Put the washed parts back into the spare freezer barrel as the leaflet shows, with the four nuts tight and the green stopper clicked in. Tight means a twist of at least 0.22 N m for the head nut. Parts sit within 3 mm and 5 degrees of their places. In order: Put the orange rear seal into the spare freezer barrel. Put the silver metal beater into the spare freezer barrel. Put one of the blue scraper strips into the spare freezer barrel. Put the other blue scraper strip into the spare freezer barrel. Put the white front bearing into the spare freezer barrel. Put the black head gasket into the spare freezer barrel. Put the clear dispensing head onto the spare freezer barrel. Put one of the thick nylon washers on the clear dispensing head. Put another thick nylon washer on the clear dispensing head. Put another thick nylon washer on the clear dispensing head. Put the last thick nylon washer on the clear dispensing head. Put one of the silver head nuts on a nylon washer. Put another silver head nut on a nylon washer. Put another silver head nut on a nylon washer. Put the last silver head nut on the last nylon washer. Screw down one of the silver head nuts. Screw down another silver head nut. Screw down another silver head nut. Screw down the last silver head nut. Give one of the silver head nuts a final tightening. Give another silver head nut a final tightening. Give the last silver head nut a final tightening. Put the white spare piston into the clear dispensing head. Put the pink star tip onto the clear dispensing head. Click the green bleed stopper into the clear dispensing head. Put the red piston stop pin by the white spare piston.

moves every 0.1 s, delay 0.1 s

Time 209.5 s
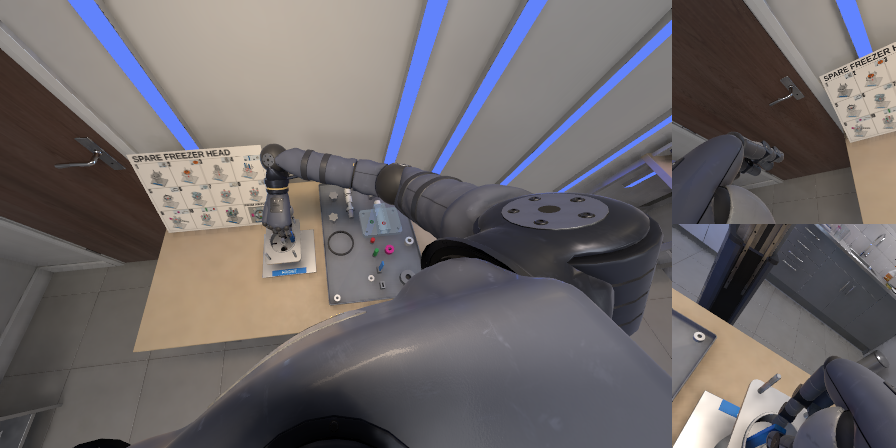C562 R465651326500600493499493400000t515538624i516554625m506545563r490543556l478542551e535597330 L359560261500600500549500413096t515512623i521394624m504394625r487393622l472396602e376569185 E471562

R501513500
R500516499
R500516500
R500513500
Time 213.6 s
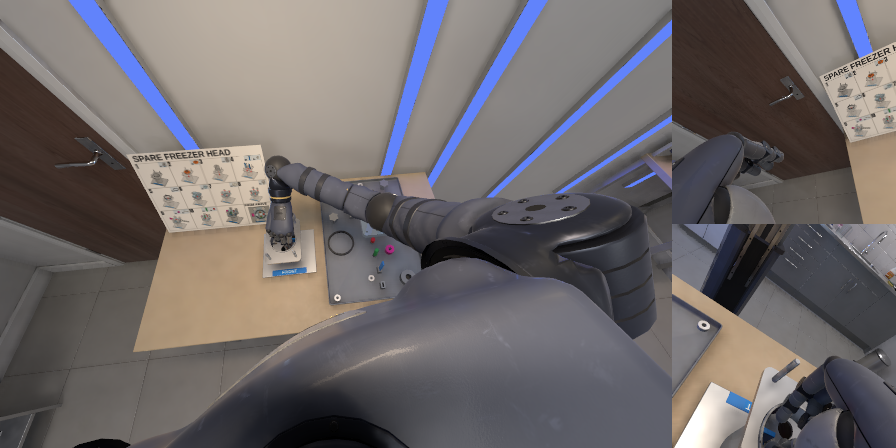C562 R466658326499600494496494400013t516526624i515564626m507544574r490541566l479539560e534608320 L359561261500600500549500413096t515512623i521394624m504394625r487393622l472396602e377569185 E471562

R536490491500520500500t499502500e559507499
R545493488499524500500t497505500
R547495488499526501500
R547498488499527500500t498503499
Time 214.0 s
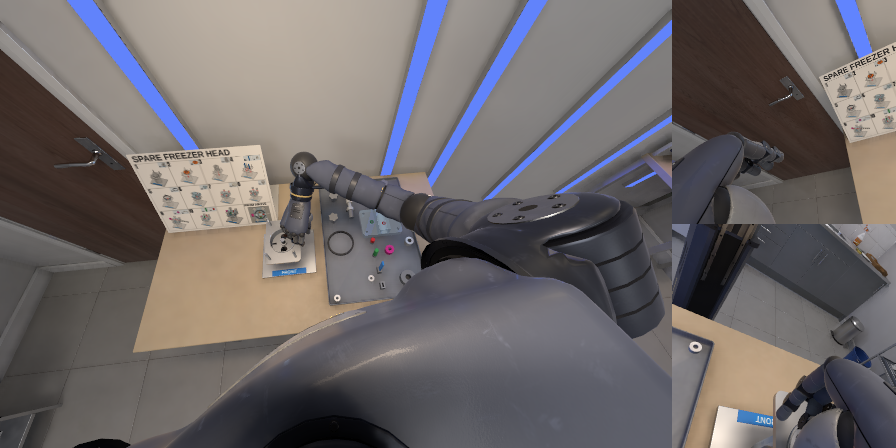C562 R481654322497600494465494406013t517526625i516565625m507544574r490540566l479539560e562611315 L359560261500600500549500413096t515512623i521394624m504394625r487393622l472396602e376569184 E471562

R547500488499526500500
R547502488499526500500
R548503488499526500500
R548504488499526500500
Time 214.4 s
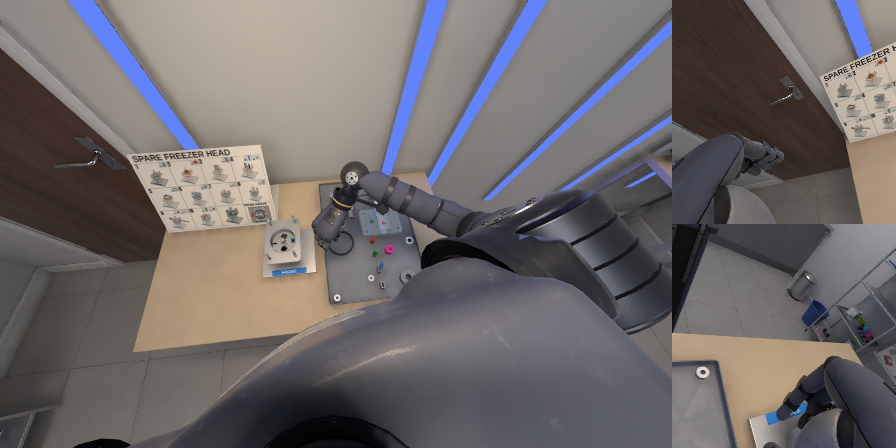C562 R502654317495600495431493428011t515528624i516565625m507544574r490540566l479539560e591607301 L359560261500600500549500413096t515512623i521394624m504394625r487393622l472396602e376569184 E471562

R547505488500526500500e556471457
R547506488500526500500e550467454
R546508488500526500500e543465452
R543511488500525500500e531471449
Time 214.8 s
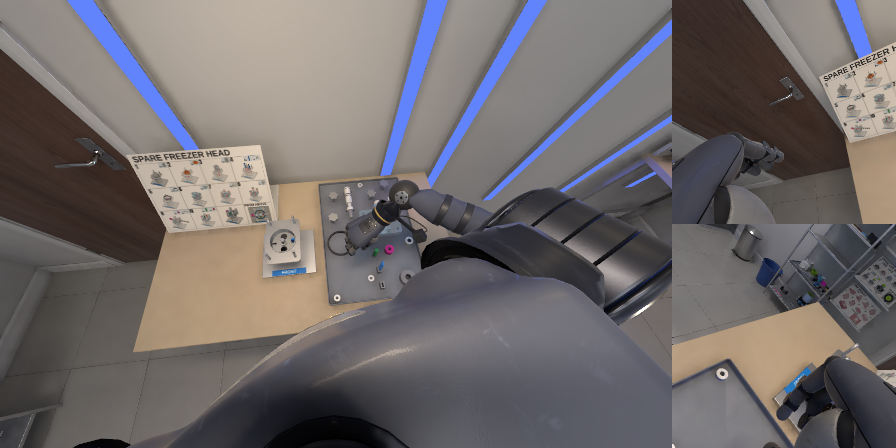C562 R523656312493600497408492461011t515528624i516565625m507544574r490540566l479539560e613593281 L359561261500600500549500413096t515512623i521394624m504394625r487393622l472396602e376569185 E471562

R539514489499523500500e517482445
R530518492499518500500
R518519495500512499500
R507512498500506499500
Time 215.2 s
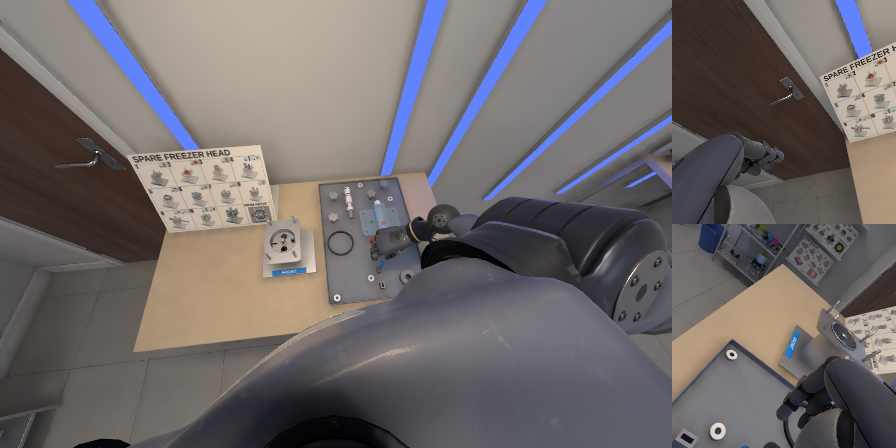C562 R538663309492600499401492492011t515528624i516565625m507544574r490540566l479539560e618588264 L359561261500600500549500413096t515512623i521394624m504394625r487393622l472396602e376569185 E471562

R502505499
hold
hold
R499507500500498500500
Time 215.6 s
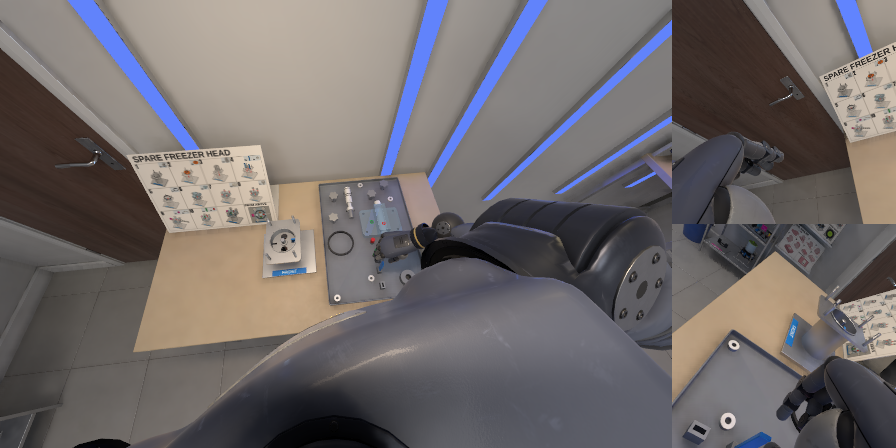C562 R539665308492600499400492494011t515528624i516565625m507544574r490540566l479539560e618588262 L359561261500600500549500413096t515512623i521394624m504394625r487393622l472396602e376569184 E471562

R499515500500496500500t500502500i500497500
R499516500500496500500i500498500
R500513500t500506499i500493499m500500497r500500498l501501498
R500508500t500499500i499500500m499500500r500500501l501500500
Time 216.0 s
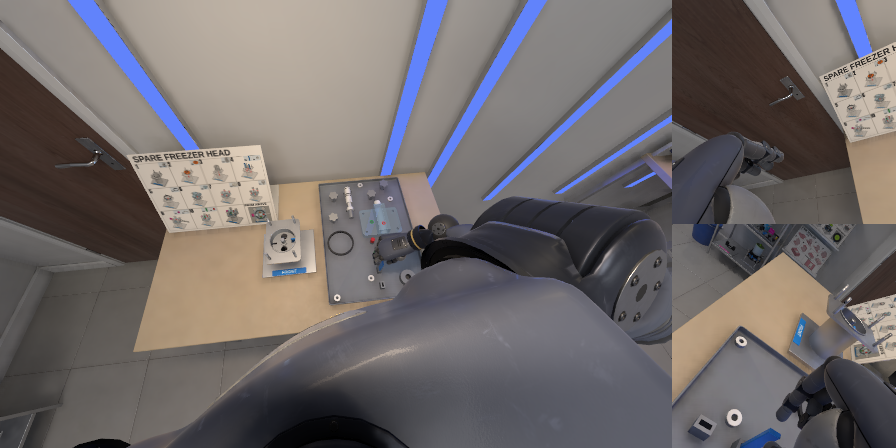C562 R538670308492600498401492489009t515529624i516563625m507544574r490540566l479539559e616591264 L359561261500600500549500413096t515512623i521394624m504394625r487393622l472396602e376569185 E471562

Rt500503499i500496499m499500500r500500499
Rt500499501i500502501m500500502r500500501l500500501
Rt500501500i500498500
Rt500500501i500499501m500500501
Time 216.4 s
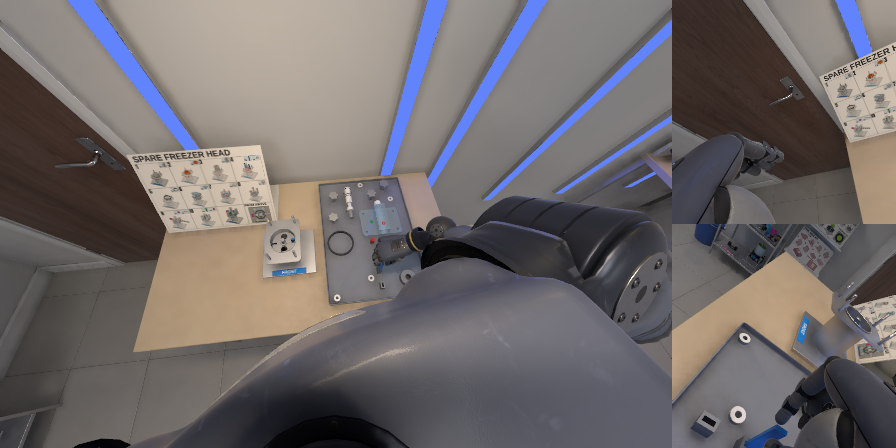C562 R538672308492600499401492489006t515531624i516562625m506544574r490541566l479539559e615592264 L359561261500600500549500413096t515512623i521394624m504394625r487393622l472396602e376569185 E471562

Rt499504500i500495500
Rt500503500
Rt500504500i501494500
Rt500504500i501495500
